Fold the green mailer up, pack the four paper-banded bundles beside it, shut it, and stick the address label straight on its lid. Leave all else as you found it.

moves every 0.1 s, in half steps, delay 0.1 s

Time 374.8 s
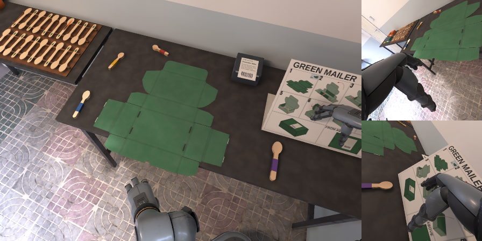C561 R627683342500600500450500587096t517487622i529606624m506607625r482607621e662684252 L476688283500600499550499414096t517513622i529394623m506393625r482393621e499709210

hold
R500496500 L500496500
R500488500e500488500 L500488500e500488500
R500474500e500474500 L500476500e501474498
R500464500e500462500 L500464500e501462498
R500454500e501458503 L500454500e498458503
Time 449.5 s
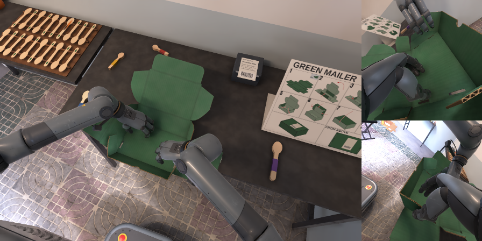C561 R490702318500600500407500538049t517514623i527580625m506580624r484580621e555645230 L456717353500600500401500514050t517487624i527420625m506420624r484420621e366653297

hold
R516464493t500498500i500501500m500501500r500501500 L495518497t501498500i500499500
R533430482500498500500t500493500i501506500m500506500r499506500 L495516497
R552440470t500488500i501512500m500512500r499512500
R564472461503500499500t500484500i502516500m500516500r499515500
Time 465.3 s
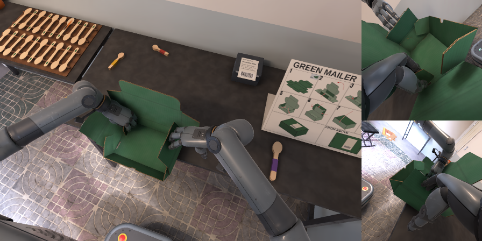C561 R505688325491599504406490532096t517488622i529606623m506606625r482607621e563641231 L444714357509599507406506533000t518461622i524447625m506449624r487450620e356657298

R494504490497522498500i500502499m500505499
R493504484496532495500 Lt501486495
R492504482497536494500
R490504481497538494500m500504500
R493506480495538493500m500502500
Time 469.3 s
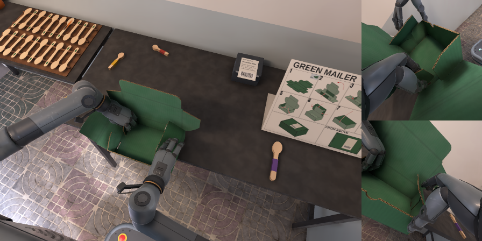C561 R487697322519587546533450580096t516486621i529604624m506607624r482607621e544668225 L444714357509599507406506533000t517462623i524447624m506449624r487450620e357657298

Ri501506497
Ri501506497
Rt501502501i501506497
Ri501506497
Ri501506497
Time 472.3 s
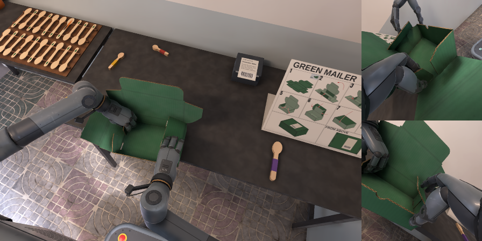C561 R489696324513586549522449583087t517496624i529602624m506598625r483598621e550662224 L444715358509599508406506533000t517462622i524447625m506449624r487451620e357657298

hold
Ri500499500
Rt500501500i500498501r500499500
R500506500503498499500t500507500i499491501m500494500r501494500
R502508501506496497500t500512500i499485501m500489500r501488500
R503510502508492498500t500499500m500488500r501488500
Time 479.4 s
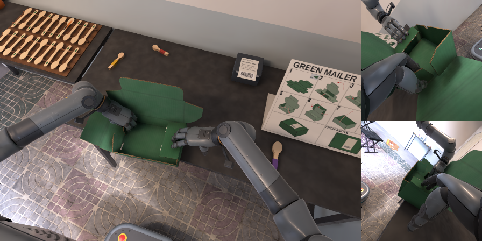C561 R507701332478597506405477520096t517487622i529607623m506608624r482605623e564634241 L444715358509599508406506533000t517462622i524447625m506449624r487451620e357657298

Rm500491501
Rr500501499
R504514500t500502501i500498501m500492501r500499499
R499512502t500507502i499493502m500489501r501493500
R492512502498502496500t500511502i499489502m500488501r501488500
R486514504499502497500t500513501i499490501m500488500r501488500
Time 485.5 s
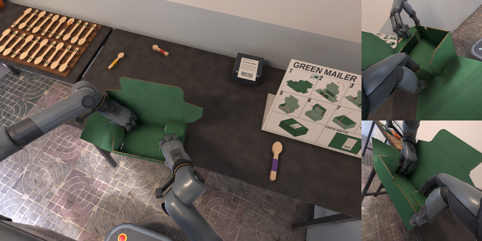C561 R488699326488594531467466588067t518497624i526579625m506582625r485579621e548664210 L444715358509599508406506533000t517461622i524447625m506449624r487451620e357657297

R499514497478486490500t501540498i499481496m500491498
R500516500472488488500t502539495i499483496m500491498
R501516503470492487500t502534491i499484496m500488498r500495500
R501514503475494488500t501525490i499484497m500482498r501490500
R501510503479496488500t500509496i499490500m500487500r501485500
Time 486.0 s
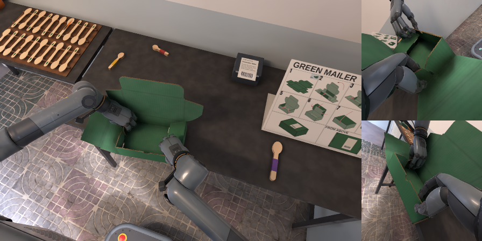C561 R488702325494599511455487588014t519533622i525557620m506570622r485578621e556655223 L444715358509599508406506533000t517462622i524446625m506449624r487451620e357657297

R501512503481498489500t498500499i499494500m500494500r502481500
R502514504480498491500t497494501i500497500m500501502r501484500
R505516503478498490500t497493501i500499500m500503501r501491500
R506520501476496486500t498493502i500502501m500503502r500496500
R507518500472496484500t499498501i500498501m500498501r501494500
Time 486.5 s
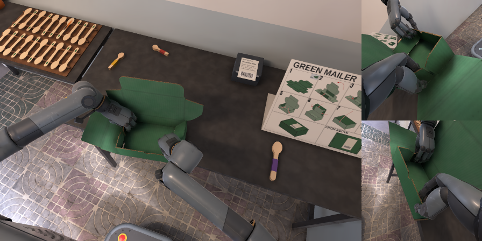C561 R488703326504600493452508587012t519528622i524554623m506559623r486561623e556651235 L444715358509599508406506533000t517461622i524446625m506449624r487451620e357657297

R509516501472496484500t499500500i500499501r501491499 L500524496
R509514501477498487500t499501500r500495498
R510516499481500489500i500498500m500497500r501494497
Rr500495498
R509512496495502497500m500499500r500497499
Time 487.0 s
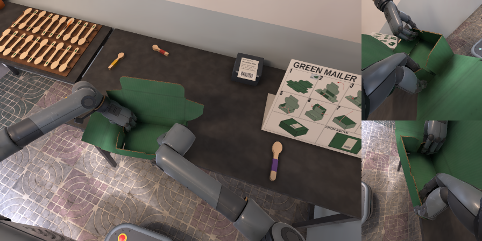C561 R489705325517595472451532581015t518523623i524553624m506556624r486558622e553649248 L444715357509599508406506533000t517461622i524447625m506449624r487451620e357657297

Ri500499500
L499522497
R509512496500502500500t500501500i500499500r500498499
R513512494507502504500r500499500
R515514490512502507500t500499500i500501500r500501500
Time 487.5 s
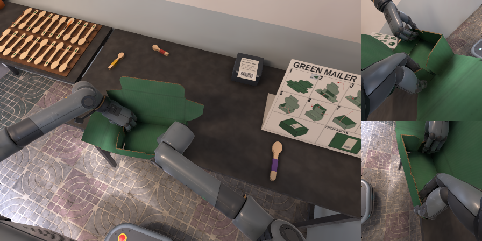C561 R489705325516595473451531581014t518524624i524553625m506556624r486558622e553649248 L444715358509599508406506533000t517461622i524446625m506449624r487451620e357657297

R517512491510500506500t500498500i500501500m500502500r500501500
R514512492504498505500t500497500i500502500m500503500r500502500
R513510494501498503500t500497500i500502499m500503500r500502500
R515510495502498501500t500495500i501506499m500507500r500505499
R515510495503498502500t500491500i502517499m500515500r499516499
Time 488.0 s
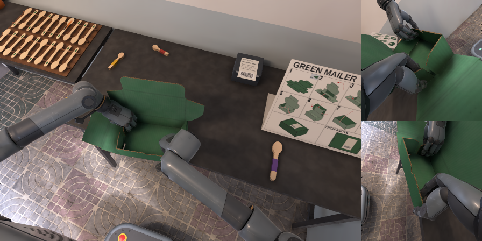C561 R490705324512597481447523582021t518521624i525558625m506559624r486562622e556649242 L444715357509599508406506533000t517461622i524447625m506448624r487450620e357657297

R515508495503496502500t499487500i502522499m500518501r498521498
R512508495503496502500t499486500i502526499m500519501r498519498
R509506496503496502500t500492500i501513500m500512500r498516497
R510506499503488502500t500498500i500504501r499511498
R512506503502480504500t500502500i500498501
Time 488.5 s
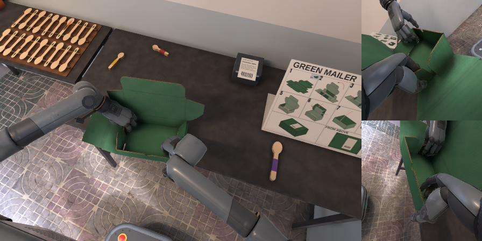C561 R493706323511598485443518580063t517505624i527586624m506583625r484589619e558648238 L444715357509599508406506533000t517461622i524447625m506449624r487450620e357657297

R515506502502478504500t500504500m500501500r500504500 L497522498
R515506502502476504500r500498501
R513506505501474503500r500496502
R514508508502472501500r501494502
R514508508502470501500r500496501
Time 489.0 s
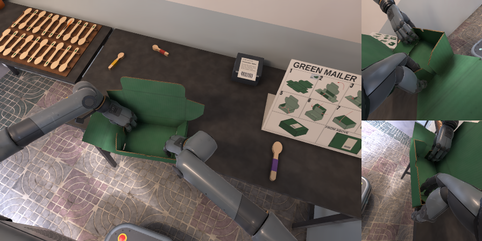C561 R496706324511599490425515565059t517509624i527584625m506584625r483592620e561644237 L444715357509599508406506533000t517461622i524447625m506449624r487450620e357657297

R514508508501470503500r501494501
R515508511499470502500r501494501 L497522498
R515508511499470502500r501494501
R516508509499470502500r501494501
R517508510501470503500
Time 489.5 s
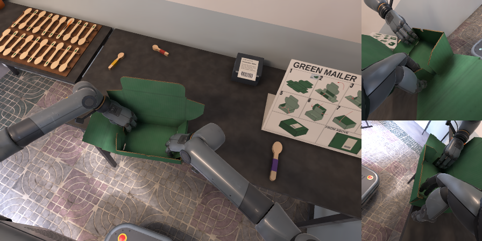C561 R499707326511599495409512540059t517509624i527584625m506584625r484586621e561640241 L444715357509599508406506533000t517461622i524447625m506449624r487450620e357657297

R517508510501470503500
R516508509500472500500r500496500
R510508506498484499500
R506508501498496499500
Ri500499500m500498500r500497499
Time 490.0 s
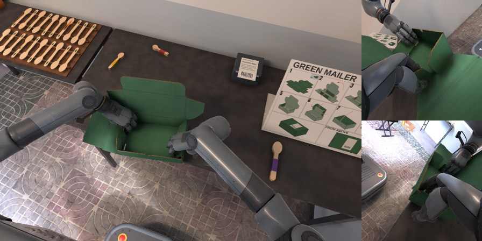C561 R502707328509600499402510518059t517509624i527585625m506585625r484584621e560639245 L444715357509599508406506533000t517461622i524446625m506449624r487451620e357657297

hold
R503508502t500502500i500501500m500499500r500499500
R501510510498500499500t500508500
R499512518500498500500t500512500m500500499r500500501
R495512520500496500500t500502500i500498500m500498500r500499500
R493512519499496502500t500501500i500496500
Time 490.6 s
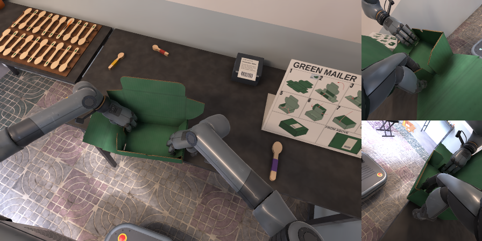C561 R501708331509600499402509516051t517518624i527585625m506585624r484584621e558641248 L444715357509599508406506533000t517461622i524446625m506449624r487451620e357657297

R494512518t500502499i499493500m500495500
R493510517r500499500
R492510514t500504500i500495500m500496500
R492510514502500501500t500503500i500496500m500496500r500499500 L495522497
R492508514t500503500i500496500m500496500
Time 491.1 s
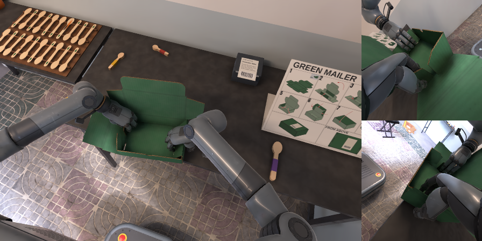C561 R499710335508600499401508515043t517520623i526579625m506580624r484583621e555642252 L444715357509599508406506533000t517461622i524446625m506449624r487451620e357657297

R493508512t500503500i500496500m500496500r500499500
R496506507500500500500t500503500i500496500m500496500
Rt500504500i500496500
Rt500505499i500496499m500497500r500499500
Rt500507499i500495499m500496500
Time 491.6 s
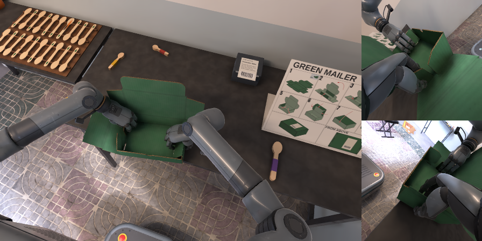C561 R498711338507600499401507515035t517523623i526575625m506575625r484582621e554643254 L444715357509599508406506533000t517461622i524446625m506449624r487451620e357657297

Rt500508498i500495499m500496499r500499500
Rt500509498i500495499m500496499r500498500
R499504502t500510498i500494499m500496499
R501504503t500511498m500496499r500498500
R499504502t500509498r500498500
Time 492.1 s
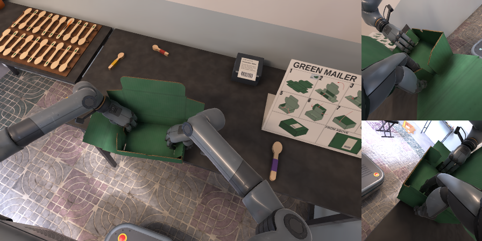C561 R498711338507600499401507515031t517525623i526572624m506573624r484580621e553643254 L444715357509599508406506533000t517461622i524446625m506449624r487451620e357657297

Rt500507499i500497500
Rt500504499i500498500m500498500
R499504502t500502500i500499500m500499500r500499500
R501504503499500502500t500511497i500495499m500497499r500498500
R505504503499498502500t501518495i499492498m500495498r500497499
R509506505501498503500t501519495i499490498m500494499r500497499
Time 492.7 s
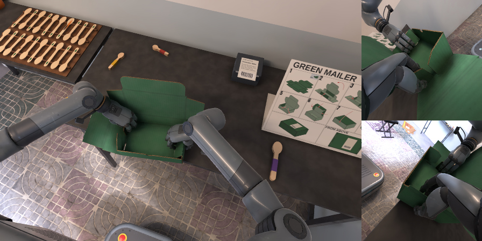C561 R499711338507600499401507514028t518527623i526571624m506572624r485576621e553643254 L444715357509599508406506533000t517461622i524446625m506449624r487451620e357657297

R509506505501498503500i499490498m500494499r500497500
R510504503500498507500t500517496i499489498m500493499r500498500
R511502502503498515500t500517495i499488497m500492498r500498500
R512502500502500520500t500517495i499487497m500491497r500497500
R512502500503500523500t501517494i499486496m500490497
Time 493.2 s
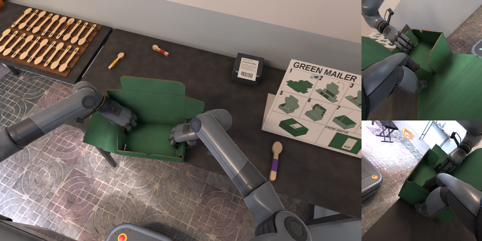C561 R501712338498600500401498513021t517533622i526570624m506571625r485573621e553644253 L444715357509599508406506533000t517461622i524446625m506449624r487451620e357657297

R510502499503500523500t501517494i499485496m500489497r500497500e483512518
R510500499502502520500t501517494i499484496r500497500
R510500499501502519500t502517494i499483495m500489496r500496499
R510500499501500519500t502518494i499483495m500488496
R510502499503500518500t502518493i499482494m500487495r500496499
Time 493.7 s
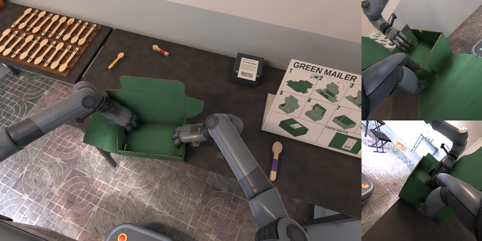C561 R502711338479598502403479513016t517536621i525568625m506569625r485570621e554647250 L444715357509599508406506533000t517461622i524446625m506449624r487451620e357657297

R511502497503500518500t502519493i499481494m500487495
R511500497501500514500t503520493i499480494m500486495r500496499
hold
R505500499500502504500t503518493i498480493m500486494r500495499
R503500499501502503500t503518492i498479492r500495499
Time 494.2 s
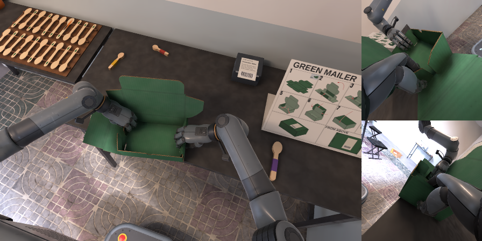C561 R503711338469595504406468512011t517539620i525567625m506568625r485570621e553649249 L444715357509599508406506533000t517461622i524446625m506449624r487451620e357657297

Rt503519491m500486493 L497522498
hold
Rt504521491i498479492r500494499
hold
Rt504522490i498478491m500485493r500494498
R505500499501500503500
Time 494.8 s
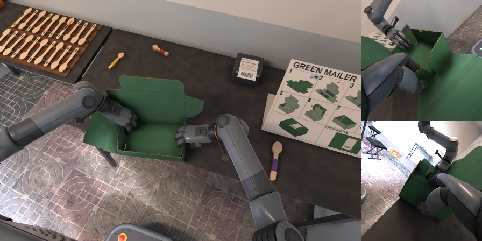C561 R503711338468595504406468512010t517540620i525566625m506567625r485568621e553649248 L444715357509599508406506533000t517461622i524446625m506449624r487451620e357657297

R505500499500500507500
R505500499501502510500
R505500499501502510500t504521491
R505500499500502512500
R505498499502500513500
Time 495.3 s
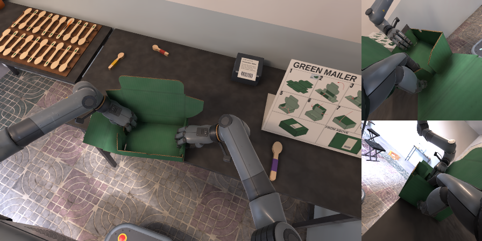C561 R503711338464593505408464512010t517540620i525566625m506567625r486568621e552650248 L444715357509599508406506533000t517461622i524446625m506449624r487451620e357657297

R505498499503500511500
hold
hold
R500498500499502490500t503516494i499484494m500489495r500496499
R493498500497502473500t501506498i500494498m500496498r500499500
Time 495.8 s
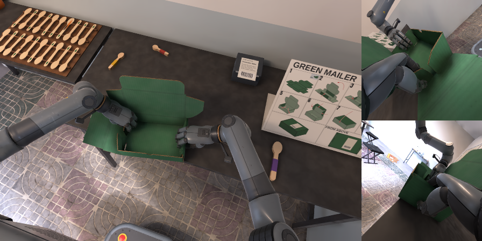C561 R503711338460592505409460511010t517539620i525565624m506566625r486568621e551651248 L444715357509599508406506533000t517461622i524446625m506449624r487451620e357657297

R487498502497500466500t500499500i500501500m500501500r500501500 L495522497
R485500503497500466500i500502500m500502500r500502500e489474547
R482502503496500463500t500500499i500502500m500502500r500503500
R482504503496500463500t500501499i500502500m500502500r500503500
R483510502496500463500t500498500i500504500m500504500r500504500 L495522497
